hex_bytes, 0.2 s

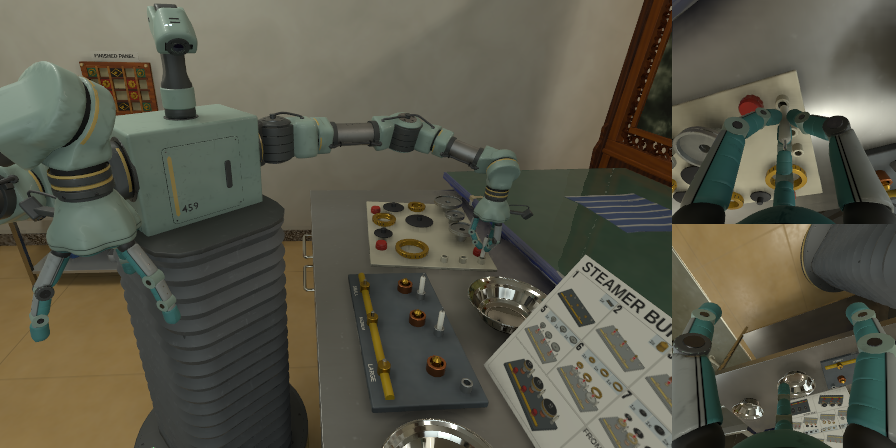R -273 324 411, 0 100 0, 72 0 69, 142, tips 0 -82 147, 71 41 147, -71 41 147. L 446 569 1006, 0 100 0, 20 0 -98, 7, tips 0 12 146, 10 -5 146, -10 -5 146. Base. Camera 641, 1 45 89, 100 -2 0

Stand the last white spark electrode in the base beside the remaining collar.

80080080080080080000080080080080080080080080080070095A6D4800800800FFF800800800800800800800800800800800800
